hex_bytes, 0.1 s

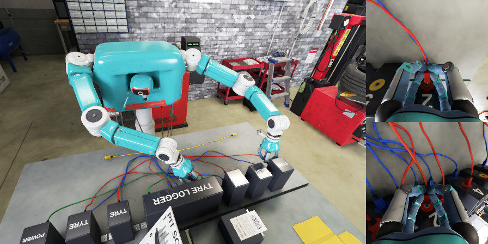R 75 677 492, 51 86 4, 76 -43 -48, 12, tips 0 -10 121, 9 0 120, 0 15 123, -16 0 123. L 457 678 626, 3 100 -9, 43 7 90, 12, tips 0 10 121, 10 0 120, 0 -15 122, -16 0 122. Base. Camera 1591, 3 60 80, 100 -6 0

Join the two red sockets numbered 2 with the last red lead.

7EC811807800800800FFF8008008008008008008008008008008008007EA7EB802800800800FFF800800800800800800800800800800800800800800800
